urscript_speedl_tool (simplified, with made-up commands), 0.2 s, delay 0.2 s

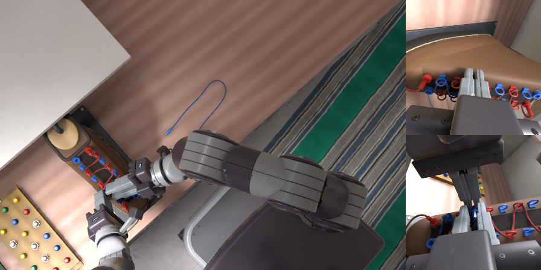R -217 1264 9, -88 35 -31, -47 -70 54, 16. L -249 1274 -7, -29 68 67, -47 -71 52, 5. Base. Camera 2266, 0 99 12, 100 0 0

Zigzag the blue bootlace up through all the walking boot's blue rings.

right: speedl(in_tool([0.044, 0.006, -0.007, -0.02, 0.12, -0.03]), a=5)
right: rq_move(212)
left: speedl(in_tool([0.031, 0.007, -0.038, 0.01, 0.08, 0.00]), a=5)
left: rq_move(252)
set_base([0.000, 0.000, 0.00])
